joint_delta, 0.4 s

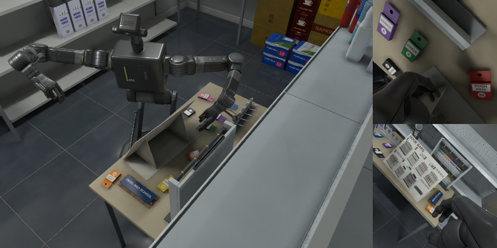R joints 138 72 -106 94 136 -85 -45, 407 -315 346, 2 8 -100, 27 96 8, 30, tips 15 37 124, 21 83 125, 0 83 126, -9 33 67, -19 34 61. L joints 100 109 -99 119 -60 77 -25, 301 379 121, 57 -69 -45, 63 2 77, 30, tips 15 -24 124, 24 -70 125, 6 -69 125, -10 -40 66, -22 -39 59. Torso joints 232. Base. Camera 1401 458 1279, -69 -10 -71, -14 99 0

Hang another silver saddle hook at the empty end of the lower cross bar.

R504499502499501497502500t500501500i501500500m500500500r500500501l501500500 L471669512512500516535500t500500500i500500500m500500500r500500500l500500500 T497 B500500500
